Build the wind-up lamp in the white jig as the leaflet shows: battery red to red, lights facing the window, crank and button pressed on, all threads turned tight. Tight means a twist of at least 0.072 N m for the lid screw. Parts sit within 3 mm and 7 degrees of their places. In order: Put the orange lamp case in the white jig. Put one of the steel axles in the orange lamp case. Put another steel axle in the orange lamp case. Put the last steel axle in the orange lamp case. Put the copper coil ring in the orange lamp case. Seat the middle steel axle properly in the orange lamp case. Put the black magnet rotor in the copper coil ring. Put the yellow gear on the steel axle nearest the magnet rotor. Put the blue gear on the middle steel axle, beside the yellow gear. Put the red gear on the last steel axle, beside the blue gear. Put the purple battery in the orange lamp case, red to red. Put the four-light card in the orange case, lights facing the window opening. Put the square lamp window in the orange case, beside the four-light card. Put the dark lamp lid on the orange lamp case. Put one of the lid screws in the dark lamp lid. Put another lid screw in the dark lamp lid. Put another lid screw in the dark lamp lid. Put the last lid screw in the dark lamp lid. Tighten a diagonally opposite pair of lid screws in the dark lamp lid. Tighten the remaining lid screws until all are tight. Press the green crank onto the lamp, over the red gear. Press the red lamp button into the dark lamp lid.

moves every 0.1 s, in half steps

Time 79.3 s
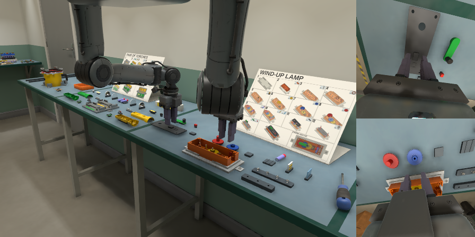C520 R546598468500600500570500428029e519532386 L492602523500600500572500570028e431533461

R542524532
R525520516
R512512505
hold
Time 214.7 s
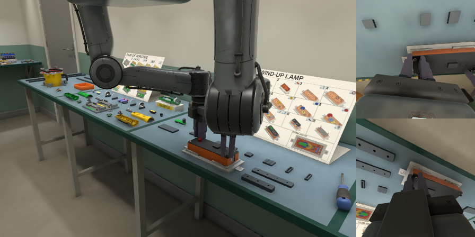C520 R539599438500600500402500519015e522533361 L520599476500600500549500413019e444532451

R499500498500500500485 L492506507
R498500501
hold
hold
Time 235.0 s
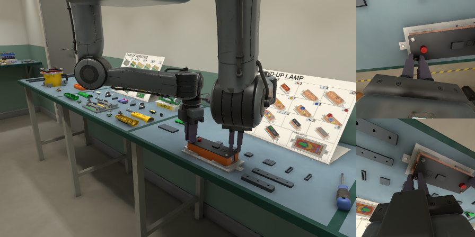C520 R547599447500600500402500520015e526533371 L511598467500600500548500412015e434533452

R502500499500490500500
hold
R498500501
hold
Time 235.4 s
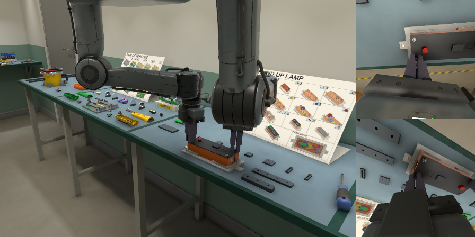C520 R548599447500600500402500519008e527533371 L511598467500600500549500413008e434533451

R498500501501526502500 L500500500500528500500
R498500501501574502500 L500500500500576500500
R498500501500606500500 L500500500500606500500
R496500502500616500500 L499500498500614500500
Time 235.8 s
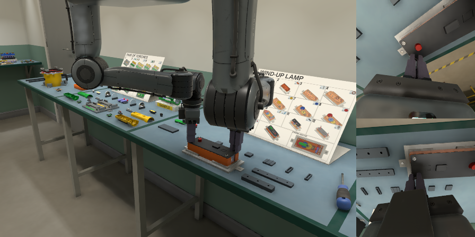C520 R548599447500600500429500571008e523533369 L511599467500600500491500400008e431533454

R497500499500616500500 L499500498500614500500
R496500500500616500500 L502500499499614498500
R496500502500618500500 L502500499499616498500
R496500502500618500500 L502500499499616498500
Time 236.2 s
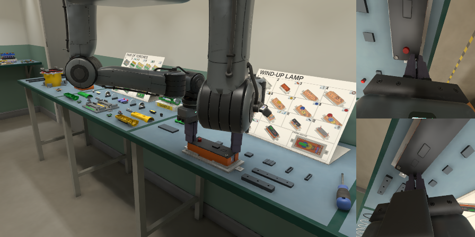C520 R548599447500600500511500599008e519533365 L511599467500600500416500445008e425533456

R496500502500616500500 L502500499499616498500
R496500502500616500500 L502500499500616500500
R496500502500616500500 L502500499500614500500
R496500502500616500500 L502500499500614500500
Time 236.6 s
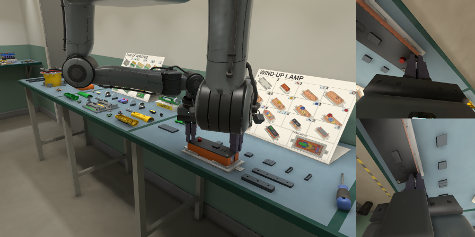C520 R548599447500600499585500553008e518533363 L511599467500600501405499531008e422532457

R497500504502618499500 L502500499500616500500
R497500504502616499500 L502500499498616501500
R497500504503616501500 L502500499498614501500
R497500504503618501500 L502500499499614498500
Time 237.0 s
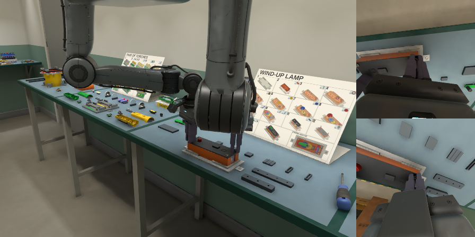C520 R548599447500600499598500478008e517533363 L511599467499600501454499589008e422532457

R499500503500616500500 L502500499499616498500
R499500503500616500500 L502500499500616500500e519502506
R499500503500618500500e496500527 L502500499500616500500
R499500503500618500500 L500500500500616500500
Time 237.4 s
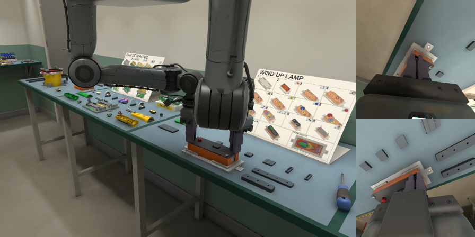C520 R548599447500600499544500410008e517533366 L511599467500600500541499591008e425533458

R499500503502616499500 L500500500500614500500
R501500502502616499500 L500500500500614500500
R501500502500618500500 L500500500500616500500
R501500502500616500500e494500526 L500500500500616500500e524502514
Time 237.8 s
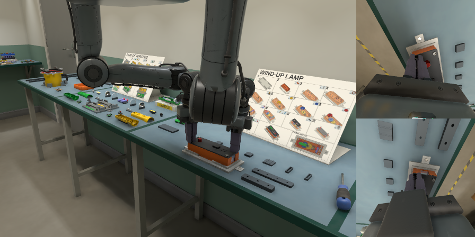C520 R548599447500600500457500410008e515533373 L511599467501600500597499525008e430533462

R500500500500616500500e497500511 L500500500500616500500e513500507
R500500500500616500500e499500503 L500500500500614500500e504500498
R500500500500616500500e496498502 L500500500500614500500e501500497
R500500500500614500500e498500501 L500500500500616500500e501500497
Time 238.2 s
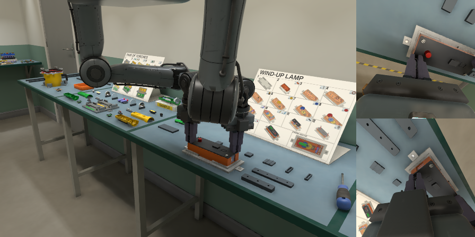C520 R548599447500600500401500488008e515533375 L511599467500600500573499432008e432533463

R498500501500616500500e499500498 L500500500500616500500e499500498
R498500501500616500500e500500500 L500500500500616500500e500500500
R498500501500590500500e499500503 L500500500500590500500e501500502
R498500501500542500500 L500500500500542500500
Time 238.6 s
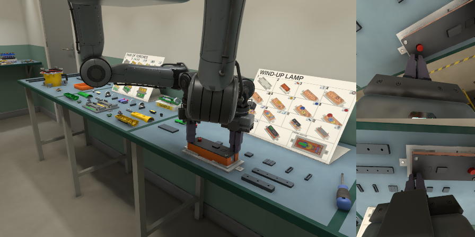C520 R548599447500600500417500555008e514533375 L511599467500600500512500401008e432533462

hold
hold
R498500501500500500510 L501500497500500500510
R498500501500500500507 L501500497500500500507
hold
